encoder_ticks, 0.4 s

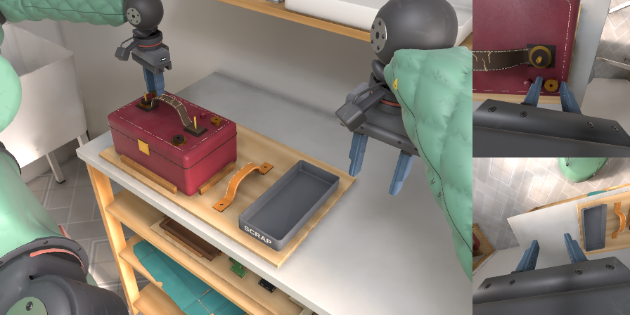R joints 123 73 -86 125 -60 113 -131, 503 -381 312, 0 0 -100, -16 99 0, 50. L joints 118 66 -99 132 109 -94 66, 539 280 154, 0 0 -100, 1 100 0, 35. Torso joints 474. Camera 61 -595 708, 51 59 -63, 75 -66 -1
3450,2879,1072,3468,1367,3331,562,50,3386,2796,917,3551,3284,976,2795,35,474

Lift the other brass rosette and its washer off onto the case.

3450,2879,1072,3468,1367,3331,562,50,3423,2785,935,3532,3332,946,2736,45,474
